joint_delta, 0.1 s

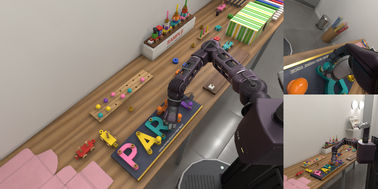R joints 70 74 -86 128 94 -47 -35, 363 -161 76, 6 1 -100, 17 99 2, 19, tips 13 23 104, 20 54 105, 5 54 105, -8 36 47, -18 35 43. Torso joints 645. Base. Camera 486 366 994, 2 -61 -79, -100 -3 -1

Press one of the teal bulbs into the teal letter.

R500499500500499500501502t500498500i500502500m501502500r500500500l500500500 B500500500
